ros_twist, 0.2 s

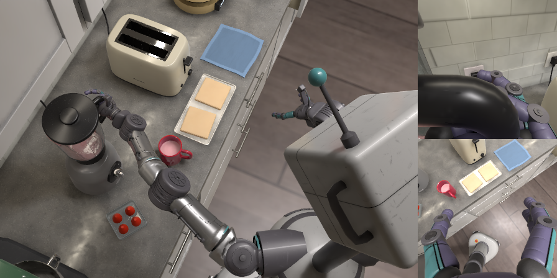R 369 18 417, 59 32 -74, 47 -88 0, 78, tips 0 -45 96, 8 44 97, -8 44 97. L 524 548 309, 71 70 6, 70 -70 -16, 0, tips 0 -5 89, 8 25 29, -8 26 26. Camera -180 317 1519, 40 -7 -92, -11 -99 3

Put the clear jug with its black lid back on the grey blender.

right_twist: {linear: {x: 0.000, y: 0.000, z: 0.000}, angular: {x: 0.00, y: 0.00, z: 0.00}}
right_gripper: {position: 0.078}
right_thumb: {thumb_x: 0.000, thumb_y: 0.000, thumb_z: 0.000}
right_index: {index_x: 0.000, index_y: 0.000, index_z: 0.000}
right_middle: {middle_x: 0.000, middle_y: 0.000, middle_z: 0.000}
left_twist: {linear: {x: -0.003, y: 0.001, z: -0.006}, angular: {x: -0.20, y: -0.15, z: 0.01}}
left_gripper: {position: 0.000}
left_thumb: {thumb_x: 0.000, thumb_y: 0.001, thumb_z: 0.005}
left_index: {index_x: 0.000, index_y: 0.000, index_z: 0.000}
left_middle: {middle_x: 0.000, middle_y: 0.000, middle_z: 0.000}
